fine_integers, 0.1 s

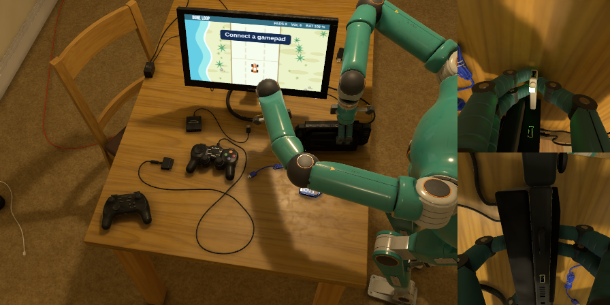R 381 -37 825, 0 0 -100, -35 94 0, 48, tips 0 -34 133, 12 31 131, -12 31 131. L 546 10 771, -28 -3 -96, 34 -94 -7, 2, tips 0 10 144, 12 -10 146, -12 -9 146. Base. Camera 293 927 2097, 26 -50 -83, -92 -38 -6
38136,-3662,82487,5653,-30902,68,4820,0,-3433,13321,1151,3099,13053,-1151,3096,13052,54620,1034,77145,-30400,-5521,4478,225,0,974,14412,1151,-978,14603,-1151,-945,14609,0,0,0

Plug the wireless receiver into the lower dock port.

38228,-3611,82384,5610,-30912,2,3334,0,-2118,12978,1151,2081,12752,-1151,1992,12681,54773,1051,77146,-30406,-5418,4561,0,0,-1805,12632,1151,1363,13339,-1152,1370,13403,8,7,2
